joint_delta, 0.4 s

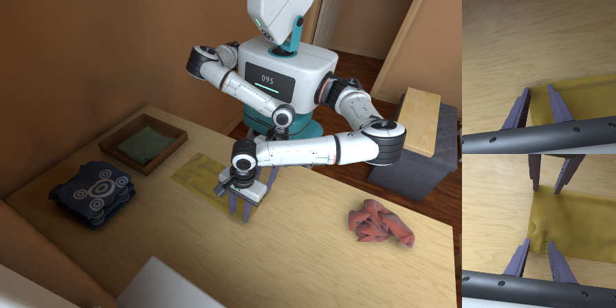R joints 110 -17 -104 92 -90 75 -76, 363 153 29, 32 2 -95, 8 -100 0, 39. L joints 106 34 -109 93 -79 78 -119, 500 165 28, 3 0 -100, 8 -100 0, 38. Torso joints 207. Base. Camera 817 398 690, -54 -46 -71, -65 76 0

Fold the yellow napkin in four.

R471496489489476496500500 L483496493495488484500500 B500500500
